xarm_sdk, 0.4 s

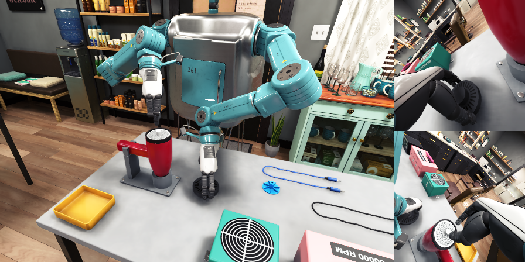R 454 40 253, 0 0 -100, 82 57 0, 10, tips 15 29 124, 15 64 125, 6 43 74. L 404 182 27, -1 0 -100, -81 -58 1, 79, tips 15 -1 125, 24 -94 126, 6 -94 125. Base. Camera 873 420 518, -75 -44 -48, -51 86 1
right.set_servo_cartesian([454.1, 39.8, 252.9, -179.8, -0.1, 124.6])
right.set_gripper_position(88)
right.move_thumb(15.1, 28.7, 124.4)
right.move_index(15.4, 64.1, 125.4)
right.move_middle(6.0, 43.3, 73.9)
left.set_servo_cartesian([403.7, 181.8, 26.6, 179.6, 0.0, -54.2])
left.set_gripper_position(696)
left.move_thumb(15.0, -0.8, 124.8)
left.move_index(24.0, -94.4, 125.8)
left.move_middle(5.9, -94.4, 125.0)
base.move(0.0, 0.0, 0.0)

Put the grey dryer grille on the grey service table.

right.set_servo_cartesian([453.7, 39.1, 252.6, -179.8, -0.1, 124.6])
right.set_gripper_position(100)
right.move_thumb(14.9, 28.0, 124.8)
right.move_index(15.1, 65.5, 125.8)
right.move_middle(6.0, 43.3, 74.0)
left.set_servo_cartesian([404.2, 182.6, 18.6, 179.6, 0.0, -54.2])
left.set_gripper_position(567)
left.move_thumb(15.9, -26.8, 124.6)
left.move_index(23.0, -81.0, 126.7)
left.move_middle(6.5, -80.6, 124.1)
base.move(0.0, -0.1, 0.0)
